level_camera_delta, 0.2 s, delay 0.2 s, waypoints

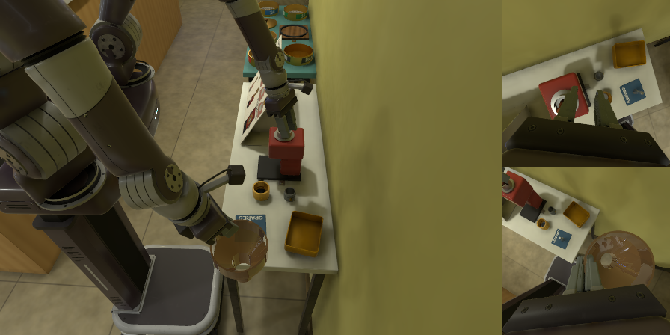R -57 511 323, 36 90 25, 55 1 -83, 6. L 99 625 738, 27 94 -18, -56 0 -83, 32. Base. Camera 862, -2 73 68, 100 3 0

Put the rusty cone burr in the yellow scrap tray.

R500500500500500500494 L491503553496484495500 B500500500
